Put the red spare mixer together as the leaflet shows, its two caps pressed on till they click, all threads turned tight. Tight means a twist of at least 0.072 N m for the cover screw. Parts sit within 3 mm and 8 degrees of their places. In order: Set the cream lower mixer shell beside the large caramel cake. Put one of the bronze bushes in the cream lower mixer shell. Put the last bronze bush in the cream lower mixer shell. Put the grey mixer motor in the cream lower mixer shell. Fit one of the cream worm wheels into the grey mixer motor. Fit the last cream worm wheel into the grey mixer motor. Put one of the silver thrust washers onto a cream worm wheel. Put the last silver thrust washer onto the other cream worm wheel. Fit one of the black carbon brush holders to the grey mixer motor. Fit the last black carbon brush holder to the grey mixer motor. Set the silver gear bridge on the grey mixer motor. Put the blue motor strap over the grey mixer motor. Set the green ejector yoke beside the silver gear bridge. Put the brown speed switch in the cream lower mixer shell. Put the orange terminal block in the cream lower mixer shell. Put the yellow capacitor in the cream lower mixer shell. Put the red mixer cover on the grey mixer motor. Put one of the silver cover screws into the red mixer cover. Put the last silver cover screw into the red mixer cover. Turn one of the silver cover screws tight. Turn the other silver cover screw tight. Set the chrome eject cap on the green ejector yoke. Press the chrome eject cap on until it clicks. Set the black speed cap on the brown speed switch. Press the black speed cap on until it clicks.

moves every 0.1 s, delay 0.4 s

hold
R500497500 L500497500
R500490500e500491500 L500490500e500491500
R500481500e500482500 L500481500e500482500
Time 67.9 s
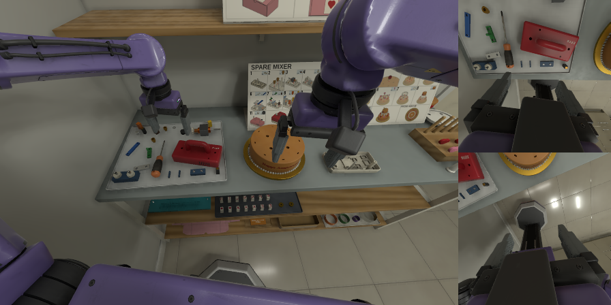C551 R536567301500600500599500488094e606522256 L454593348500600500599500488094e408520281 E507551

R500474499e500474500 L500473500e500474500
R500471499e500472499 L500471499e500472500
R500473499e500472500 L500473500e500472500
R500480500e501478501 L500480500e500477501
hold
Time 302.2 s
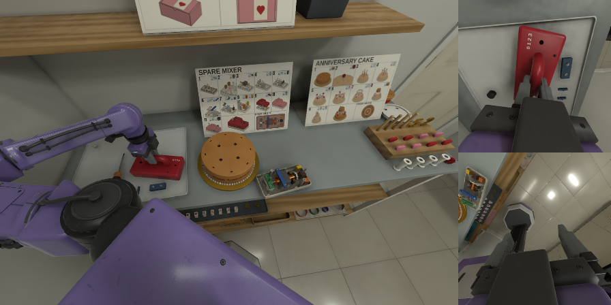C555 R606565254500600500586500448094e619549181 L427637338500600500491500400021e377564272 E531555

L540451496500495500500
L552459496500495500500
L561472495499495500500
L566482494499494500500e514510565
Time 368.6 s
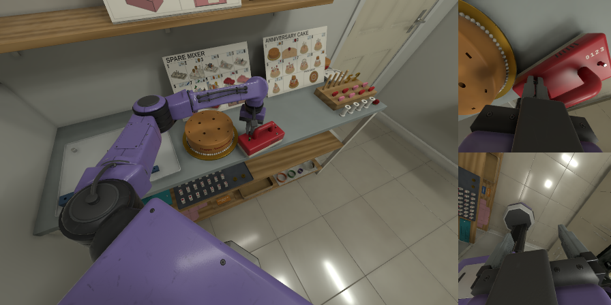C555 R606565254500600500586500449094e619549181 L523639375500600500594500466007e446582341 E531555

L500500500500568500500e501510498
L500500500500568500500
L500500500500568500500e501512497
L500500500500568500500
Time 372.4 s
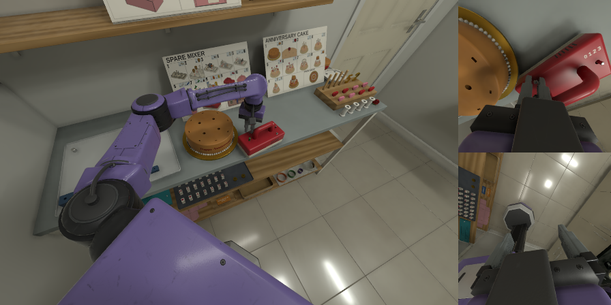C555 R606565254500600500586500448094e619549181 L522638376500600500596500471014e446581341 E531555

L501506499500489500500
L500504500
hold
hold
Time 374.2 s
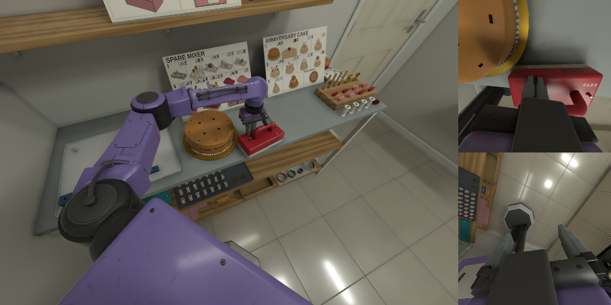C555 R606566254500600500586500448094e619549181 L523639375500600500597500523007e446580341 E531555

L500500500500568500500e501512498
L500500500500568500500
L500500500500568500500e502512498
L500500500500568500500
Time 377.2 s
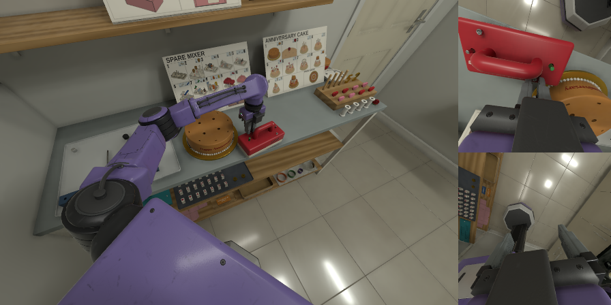C555 R606566254500600500586500448094e619549181 L522638376500600500421500439014e447591339 E531555

L500499500500423500500
L499500500500423500500e497490501
L500499500500424499500
L500500500500424499500e498491501
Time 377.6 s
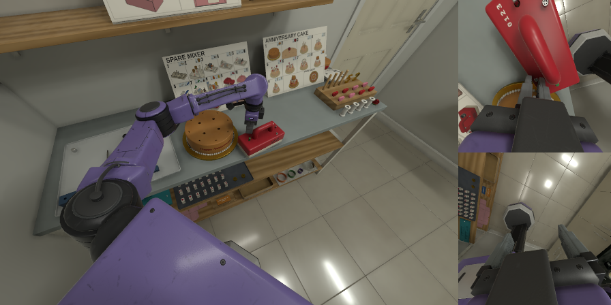C555 R606565254500600500586500448094e619549181 L522638376500600500485500401014e446587340 E531555

L500499500500424499500
L500500500499423500500e500489501
L500500499499423500500e500489501
L502500497500423500500
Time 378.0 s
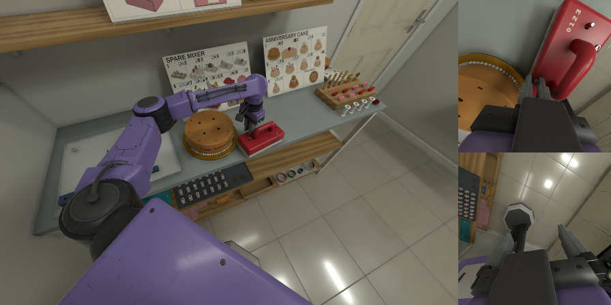C555 R606565254500600500586500448094e619549181 L522637376500600500575500433014e446583341 E531555

L502502496500437500500e502493501
L502505497500460500500
L501507498
hold
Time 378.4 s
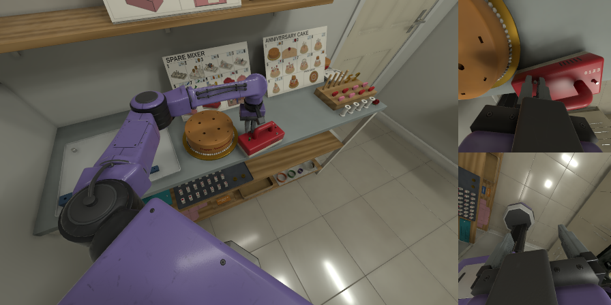C555 R606565254500600500586500448094e619549181 L522638376500600500599500515014e446579341 E531555

hold
hold
hold
L500500500500500500486
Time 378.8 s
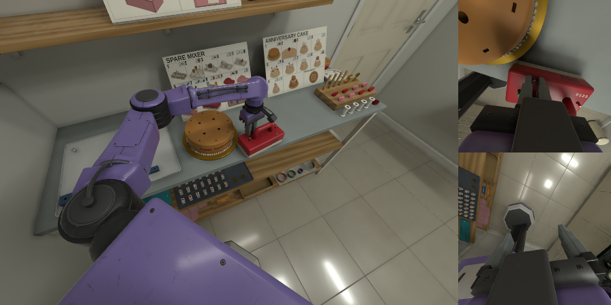C555 R606566254500600500586500449094e619549181 L523639375500600500582500558014e446578341 E531555

hold
hold
hold
L500500500500504500500
L500500500500522500500
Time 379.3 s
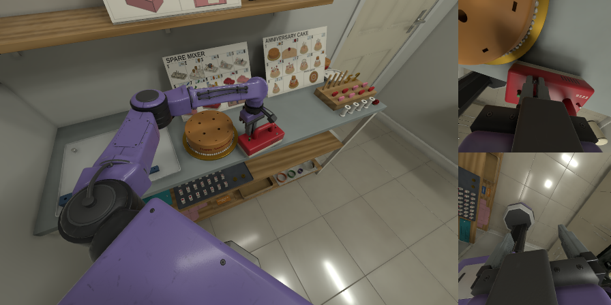C555 R606566254500600500586500448094e619549181 L523640375500600500582500558008e446578341 E531555

L500500500500543500500e498506499
L500500500500558500500
L500500500500565500500e500511499
L500500500500567500500
L500500500500568500500e499512498
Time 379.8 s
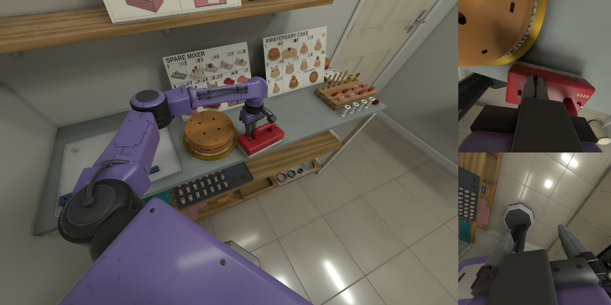C555 R606566254500600500586500448094e619549181 L523640375500600500585500552007e446578341 E531555

L500500500500568500500
L500500500500568500500e500512498
L500500500500569500500
L500500500500569500500e501512498
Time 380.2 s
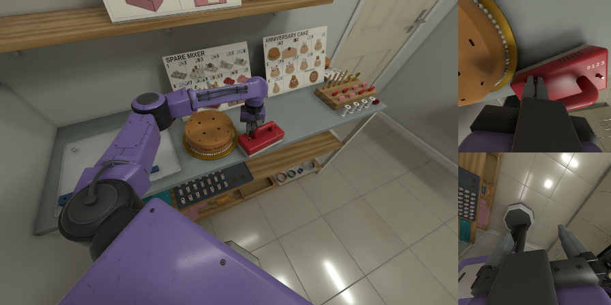C555 R606565254500600500586500448094e619549181 L523639375500600500599500485007e446580341 E531555

L500500500500568500500
L500500500500568500500e501511498
L500500500500568500500
L500500500500569500500e502510498
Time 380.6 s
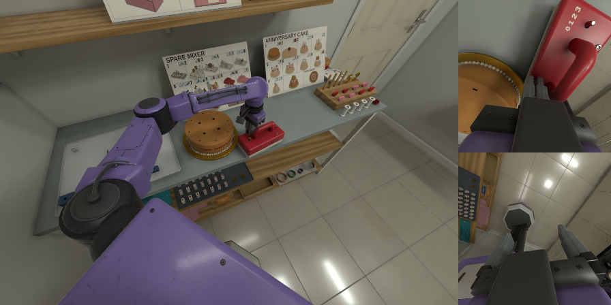C555 R606565254500600500586500448094e619549181 L523639375500600500560500420007e446584341 E531555

L500500500500569500500
L499500500500568500500e501511497
L500500500500568500500
L500500500500565500500e501511497
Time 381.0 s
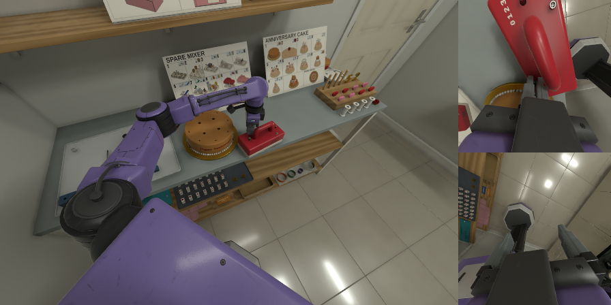C555 R606565254500600500586500448094e619549181 L523639375500600500495500400008e447587340 E531555

L500500500500547500500
hold
hold
hold
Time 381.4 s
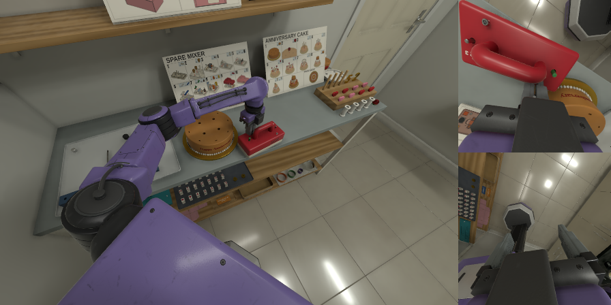C555 R606566254500600500586500448094e619549181 L523640375500600500426500433007e447591339 E531555

L500500500500501500500
hold
hold
L500500500500500500510
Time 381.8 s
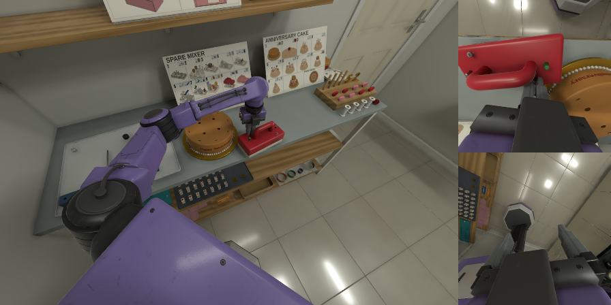C555 R606565254500600500586500448094e619549181 L523639375500600500403500477007e447592339 E531555

L500500500500500500507
hold
hold
L500494500
L500484500
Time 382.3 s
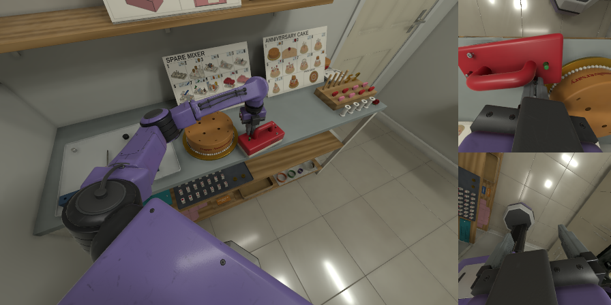C555 R606565254500600500586500448094e619549181 L523639375500600500403500477007e448592339 E531555

L500471500
L500460499e501483504
L502460499500491500500
L506468499500473500500
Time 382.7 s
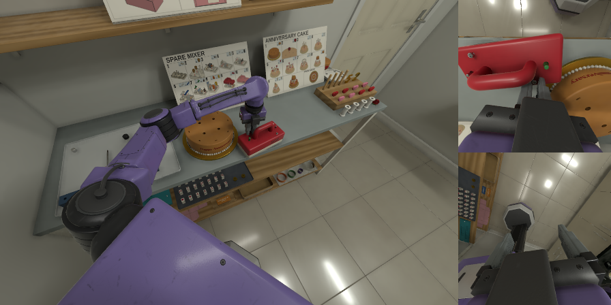C555 R606565254500600500586500448094e619549181 L523639375500600500403500477014e447592339 E531555

L511479499500455500500e509480503
L515488499500443500500e512483502
L518494499500437500500e514485501
L519498499500435500500e516484501
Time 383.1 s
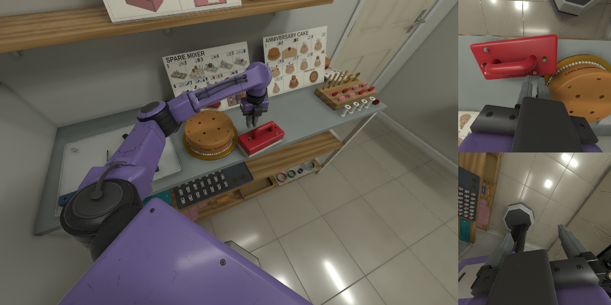C555 R606565254500600500586500448094e619549181 L523627375500600500404500472014e448587340 E531555

L519499499500434500500e516486500
L519500498500435500500e518486500
L519500498500434500500e517486499
L519500498500434499500e516486499
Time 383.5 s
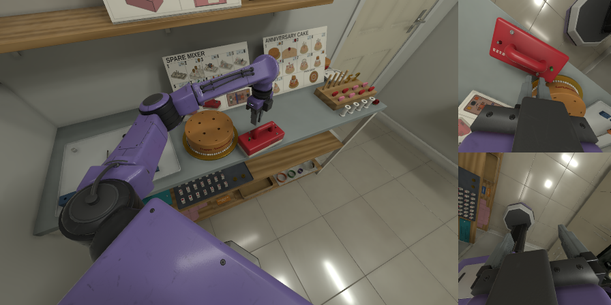C555 R606565254500600500586500449094e619549181 L528623375500600500439500420014e451581341 E531555

L519499499500434499500e517488499
L519499499500434500500e517488496
L519500498500435500500e518487496
L519500498500435500500e520488496
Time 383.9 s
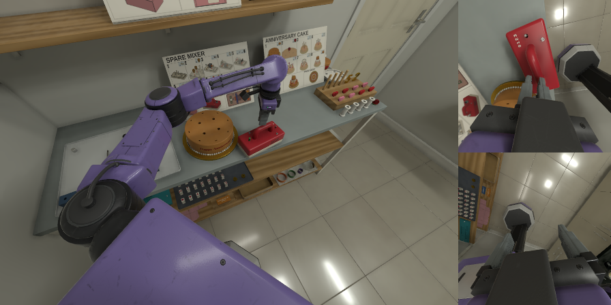C555 R606566254500600500586500448094e619549181 L534623374500600500511500401014e457576341 E531555

L519500499500434500500e520489495
L519499499500434500500e521490494
L519501499501434500500e520489493
L519502498501434500500e521491493
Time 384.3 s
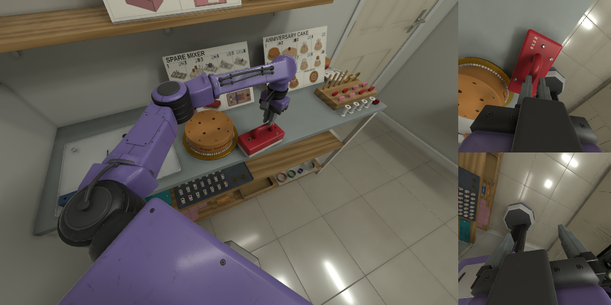C555 R606565254500600500586500448094e619549181 L541622374500600500576500435014e463571340 E531555

L518505498501434500500e519492492
L516507499500434499500e518494493
L513512499500441499500e515497494
L509515500500451499500e510501496
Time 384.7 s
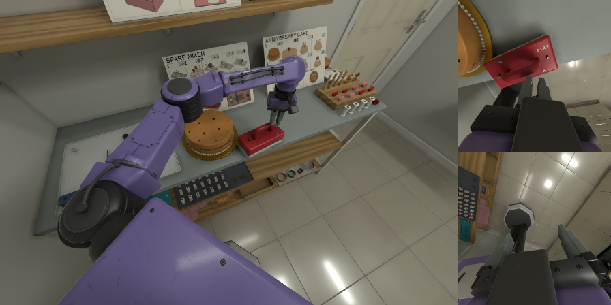C555 R606566254500600500586500448094e619549181 L547623373500600500600501506014e470568338 E531555

L506514500500466500500
L502510500500481500500
L501504500
hold
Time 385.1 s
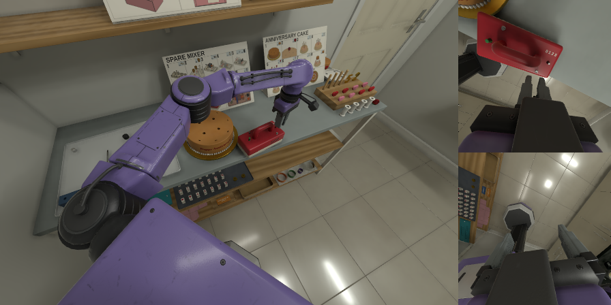C555 R606565254500600500586500448094e619549181 L552625373500600500576500565014e477565336 E531555

hold
hold
L499511501
L498521502
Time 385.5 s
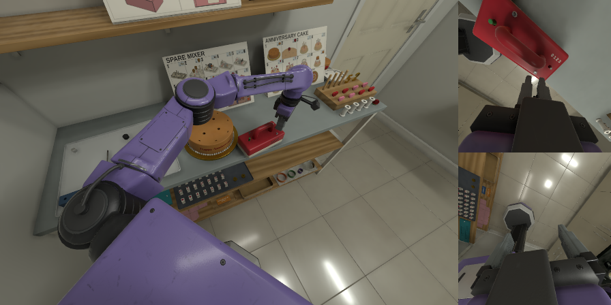C555 R606566254500600500586500449094e619549181 L553629373500600500553500585014e479566335 E531555

L498525502
L499522501
L500516500
L500512500
hold
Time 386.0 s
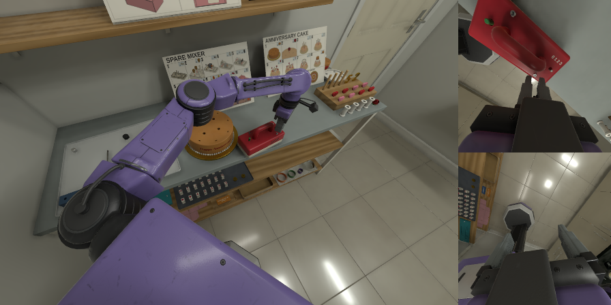C555 R606566254500600500586500448094e619549181 L553633373500600500553500585014e479567335 E531555

hold
hold
hold
L500500500500500500486
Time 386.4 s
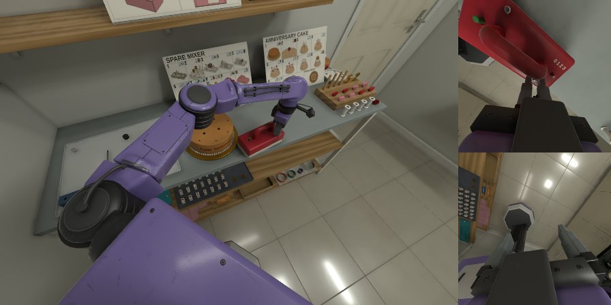C555 R606566254500600500586500448094e619549181 L553638373500600500553500585014e480570335 E531555

hold
hold
hold
L500500500500512500500
L500500500500533500500e497507501
